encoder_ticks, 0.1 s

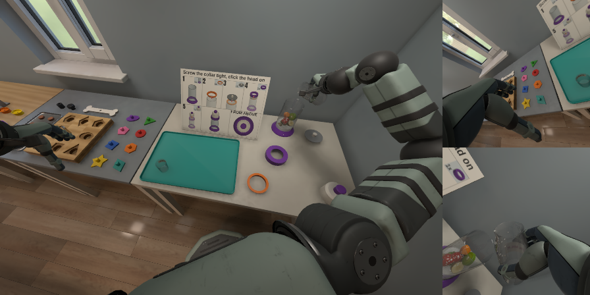R joints 122 84 84 99 75 34 -59, 493 -553 255, 21 -27 -94, 82 -47 32, 49, tips 13 8 104, 17 69 105, 3 70 105, -10 68 102. L joints 161 54 47 117 69 -11 -32, 462 279 299, 0 -1 -100, -100 0 0, 81, tips 13 10 103, 18 -89 104, 3 -89 105, -11 -90 102. Torso joints 669. Base. Head -20 54. Camera 122 -26 612, 55 -20 -81, -34 -94 0
3441,3003,2999,3176,2905,2440,1380,49,13,8,104,17,69,105,3,70,105,-10,68,102,3884,2661,2586,3385,2828,1923,1689,81,13,10,103,18,-89,104,3,-89,105,-11,-90,102,669,0,0,2048,1820,2663

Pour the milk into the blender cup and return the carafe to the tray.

3464,3008,3013,3278,2978,2393,1559,34,14,33,100,17,56,103,3,62,104,-10,65,102,3884,2661,2586,3385,2827,1923,1690,81,13,10,103,18,-89,104,3,-89,105,-11,-90,102,669,0,0,2048,1820,2662
